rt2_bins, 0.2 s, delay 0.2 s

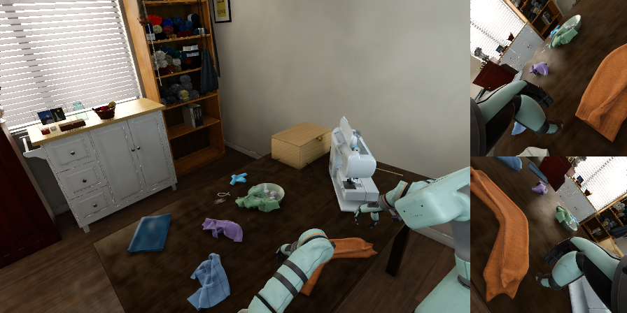R 491 -189 97, 0 0 -100, 94 33 0, 26, tips 13 22 104, 18 59 105, 4 62 105. L 509 189 119, 0 1 -100, -100 -9 0, 35, tips 13 -16 104, 18 -63 106, 3 -63 105. Base. Camera 84 600 845, 77 -44 -47, -54 -84 -8

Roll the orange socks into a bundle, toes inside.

0 125 129 125 128 128 145 162 127 116 131 128 134 129 128 130 129 128 128 128 128 128 128 144 128 128 128 128 128 128 128 128 128 128 128 128
